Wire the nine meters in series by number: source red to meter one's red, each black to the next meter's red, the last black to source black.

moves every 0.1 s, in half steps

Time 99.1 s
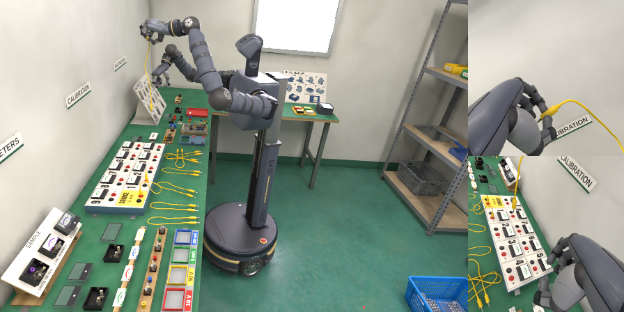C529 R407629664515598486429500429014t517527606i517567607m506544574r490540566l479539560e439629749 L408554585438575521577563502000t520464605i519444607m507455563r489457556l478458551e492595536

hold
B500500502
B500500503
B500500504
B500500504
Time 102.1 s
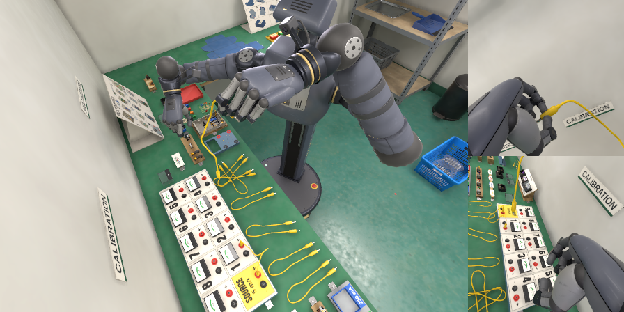C554 R442652385520598497483500401014t517527606i517567607m506544574r490540566l479539560e418652473 L488577321437575482562563546000t520464605i519444607m507455563r489457556l478458551e585618329

B500500507
B500500506
B500500506
B500500505
B500500505
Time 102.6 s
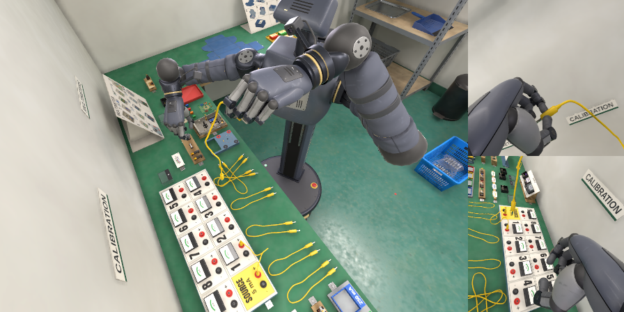C554 R444652382520598497486500401014t517527606i517567607m506544574r490540566l479539560e418652470 L491577319437575480561563548000t519464605i519444607m507455563r489457556l478458551e587618330

B500500504
B500500503
B500500502
B500500502
hold
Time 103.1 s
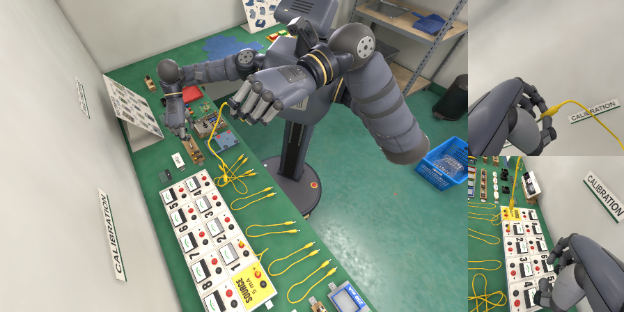C554 R445652381521598498487500401014t517527606i517567607m506544574r490540566l479539560e418652468 L493577319438575479561563548000t519464605i519444607m507455563r489457556l478458551e589618330

hold
hold
hold
hold
hold
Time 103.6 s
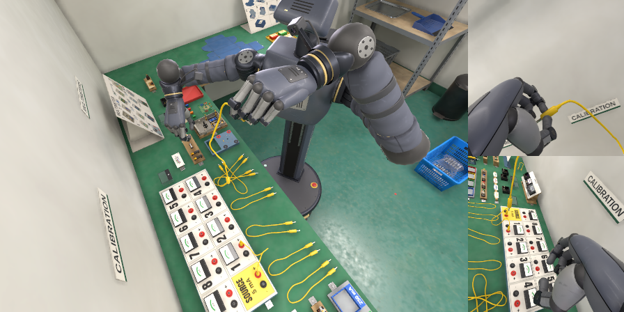C554 R445652381521598498487500401014t517527606i517567607m506544574r490540566l479539560e418652468 L493577319438575479561563548000t519464605i519444607m507455563r489457556l478458551e589618330

hold
R505502486500502498500 L492500497
R511504471499502494500t500504499i500497499m500500499r500500499l500500499 L486500495
R517506447497504490500t500501500i500499500m500500501r500500501l500500499 L483500492
R523508428497508486500t500504499i500496499m500500499r500500499 L485500493
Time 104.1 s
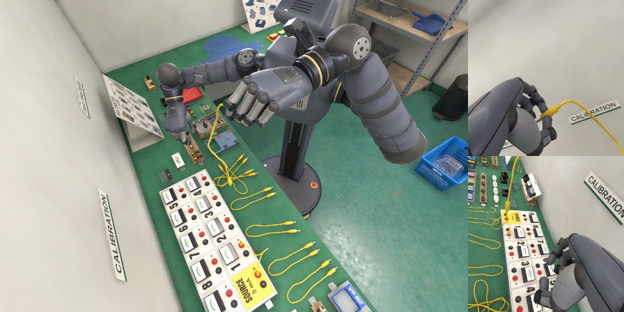C554 R447653375525597496485500401011t517529606i518565607m506544573r490540566l479539559e418654462 L491577318438575479561563548000t519464605i519444607m507455563r489457556l478458551e587618331

R528510414496508482500t500499501i500501501m500500501r500500501l500500501 L490500495
R530510410496508482500t500503499i500497499m500500499r500500499l500500499
R530510410496510482500t500499501i500501501m500500501r500500501l500500501
R530510412495510484500 L500498502
R530510414493510483500t500498501
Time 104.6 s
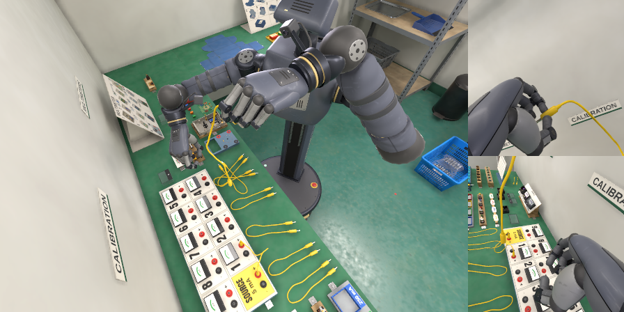C554 R455655351540591491477500403010t517530606i518565608m506543574r490540566l478539560e422658443 L489577317438575479561563548000t519464605i519444607m507455563r489457556l478458551e586617331

R527510422495508484500
R519508439497506488500
R514504461497504492500
R508500483
R502500496498502500500
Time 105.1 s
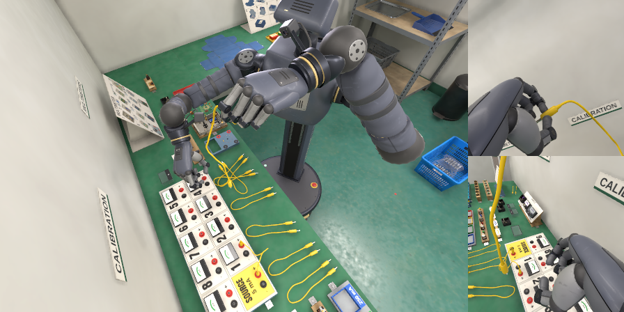C554 R460657337548587487473501404011t517529607i518565608m506543574r490540567l478539560e426660432 L489577317438575479561563548000t519464605i519444607m507455563r489457556l478458551e586617331

hold
hold
hold
hold
hold
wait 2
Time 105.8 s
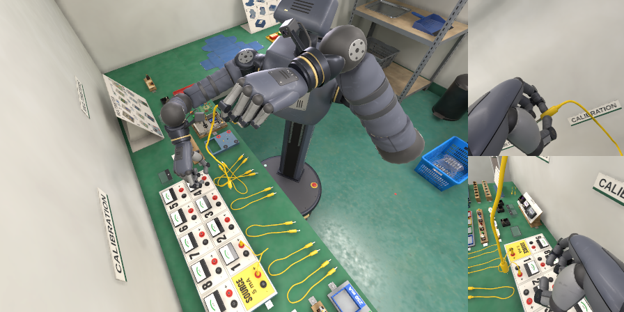C554 R460657337548587486472500404011t517529607i518565608m506543574r490540567l478539560e426660432 L489577317438575479561563548000t519464605i519444607m507455563r489457556l478458551e586617331

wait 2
R512504497
R527508494
R545514492
R557518489 L502500500
R559518487498500500500
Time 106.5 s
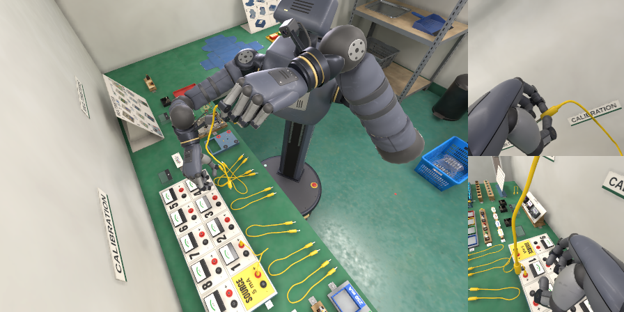C554 R467659336548587486472500404011t517529607i518565608m506543574r490540567l478539560e428662429 L489577317438575479561563548000t519464605i519444607m507455563r489457556l478458551e586617331

R551516488
R541510492
R531504493
R523502494
R514502495
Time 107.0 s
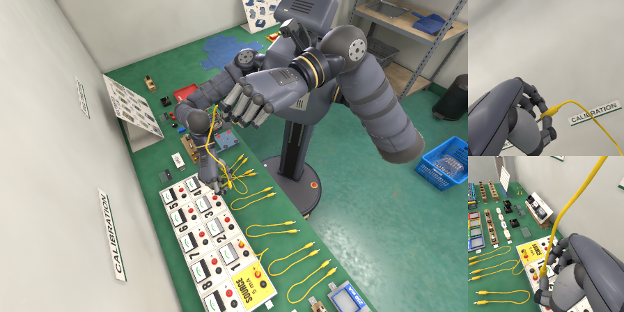C554 R478662333548587485472499404011t517529607i518565608m506543574r490540567l478539560e431664425 L489577317438575479561563548000t519464605i519444607m507455563r489457556l478458551e586617331

R506500499
hold
hold
Lt501483491i505519484
hold
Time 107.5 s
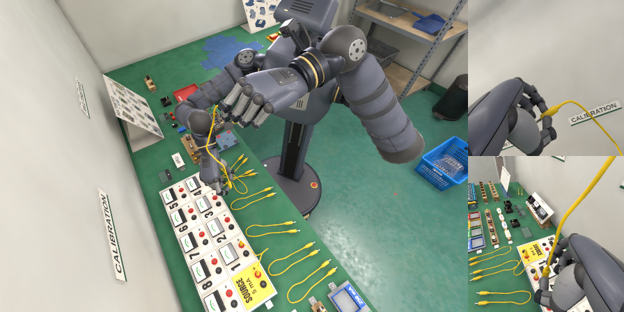C554 R480662333548587485472499404011t517529607i518565608m506543574r490540567l478539560e431664424 L489577317438575479561563548000t519464605i519444607m507455563r489457556l478458551e586617331

hold
hold
hold
hold
hold
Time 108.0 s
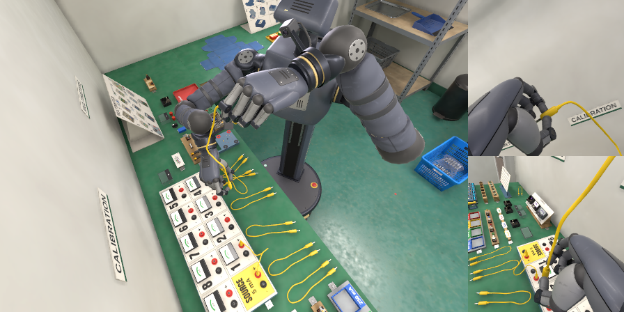C554 R480662333548587485472499404011t517529607i518565608m506543574r490540567l478539560e431664424 L489577317438575479561563548000t519464605i519444607m507455563r489457556l478458551e586617331

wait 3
Rt500503500i500497500
Rt500505500i500495500
hold
Ri501495500
Ri501495500
Rt500501500i501495500
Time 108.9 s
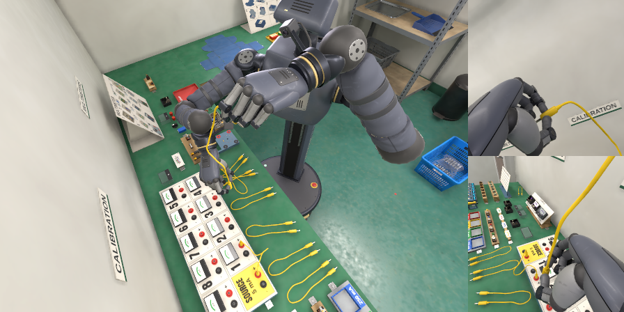C554 R480662333548587485472499404003t517533607i518560608m506543574r490540567l478539560e431664424 L489577317438575479561563548000t519464605i519444607m507455563r489457556l478458551e586617331

Rt500502500i500495500
Rt501505497i501494497m500500499r500500499l500500499
Rt502514492i503487491m500500497r500500497l501500497
Rt503521486i505481485
Rm500500497r500500497
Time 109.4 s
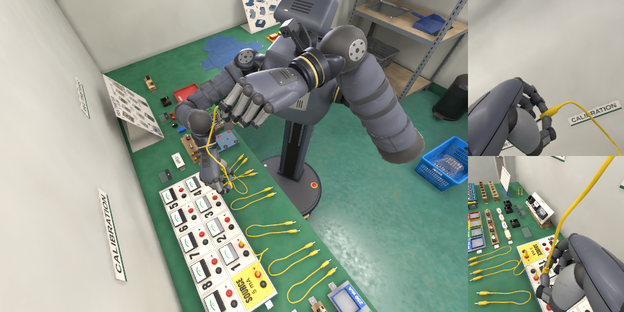C554 R480662333548587485472499404001t518534606i518557608m507544572r490540564l479539557e431664424 L489577317438575479561563548000t519464605i519444607m507455563r489457556l478458551e586617331

Rt503523485i505479484m500500497r500500497l501500497
Rm500500497r500500497
Rm500500497r500500497
Rm500500497r500500497l500500498
hold
Rm500500497r500501497l500501498
hold
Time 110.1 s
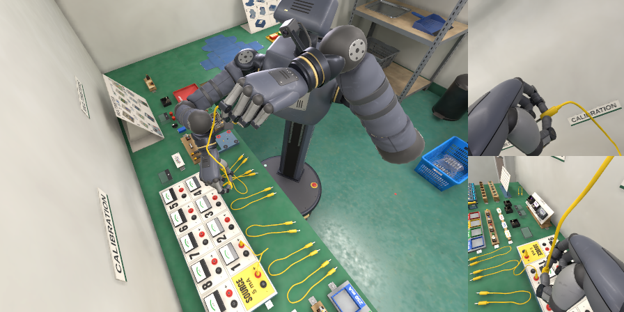C554 R480662333548587485472499404000t518535607i519557609m507544566r490540558l479540553e431664424 L489577317438575479561563548000t519464605i519444607m507455563r489457556l478458551e586617331

R503506490 L503506490500500498500
R506514478m500501498r500501498l500501499 L506516478502502498500
R512528459500500502500e516502475 L510534457506502497500
R515540441e523504468 L514548437509504493500
R519548427500500502500i505478483r499502499l500501499 L519558425509504493500
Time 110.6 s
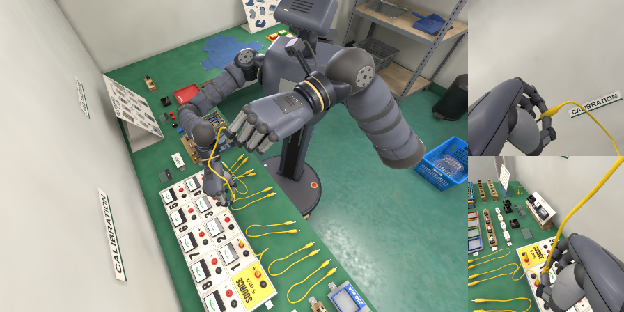C554 R482669323547587485472499404001t518535607i519557609m507545563r490541556l478541552e435665420 L491585307440579484564559549000t519464605i519444607m507455563r489457556l478458551e588622330

R519552423500500504500 L519562421509504493500
R521552426 L519564421511506491500
R521552428498500504500 L517562423511506491500
R516558437 L514566435509504493500
R513564449498502502500 L511572447509504493500
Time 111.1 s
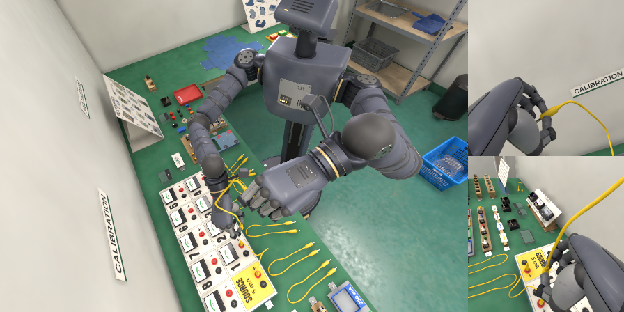C554 R487684304545588485473498404001t518535607i519557609m507545563r490543556l478542551e446668408 L496603288446584494570549551000t519464605i519444607m507455563r489457556l478458551e590630328

R507572466 L507580464511504491500
R506580480 L504586480511504491500
R501584490 L501590488509504491500
R503584492 L501590490509506491500e514536497
R503582492e508520505 L501588490511506491500e512536499
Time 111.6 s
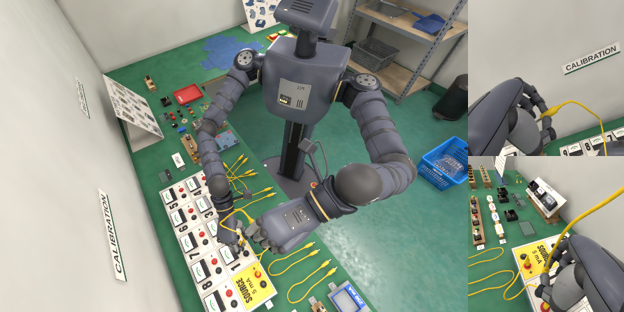C554 R488705299545588485472497404001t518535607i519557609m507545563r490543556l478542551e452676407 L497626284453588505577538552000t519464605i519444607m507455563r489457556l478458551e592641327

R503578492e514526503 L503582490509504493500
R499560494 L501566492507502495500
R500542498 L500542496504502496500
R500520500 L500522500
L502506502502500498500
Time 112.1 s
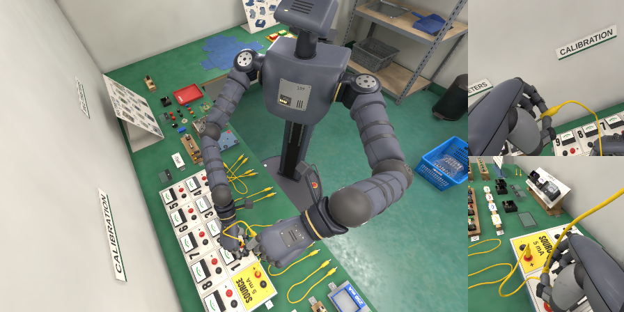C554 R488718298545588484472497404001t518535607i519557609m507545563r490543556l478542551e455681408 L497639282456589510579533552000t519464605i519444607m507455563r489457556l478458551e594648327

hold
L500498500
hold
R500500500 L500500500
R500508500 L500508502
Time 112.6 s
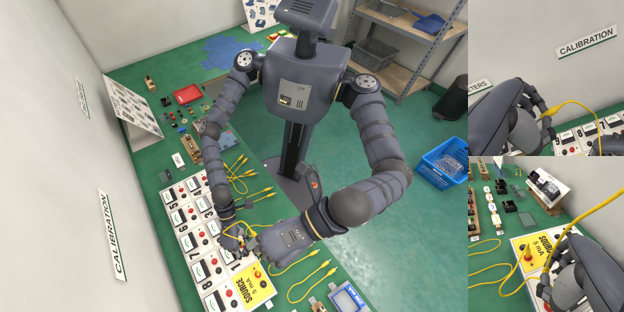C554 R488718298545588484472497404001t518535607i519557609m507545563r490543556l478542551e455681408 L498639282457590510579532552000t519464605i519444607m507455563r489457556l478458551e593647327

R500518500500500502500t502522486 L500520502
R498528500 L498536500
R498532500t503523484 L498548500
R498528500 L498546500
R498518500 L498534502500502502500
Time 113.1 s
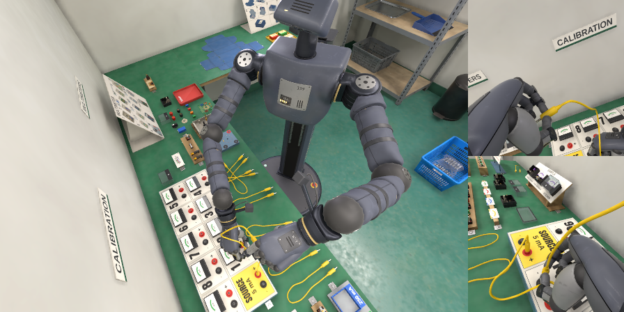C554 R488725298544589484472497404001t518535607i519557609m507545563r490543556l478542551e457684408 L497649282457590510579532552000t519464605i519444607m507455563r489457556l478458551e595653327

R500508500 L498518502
hold
hold
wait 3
R500502502
R500506502
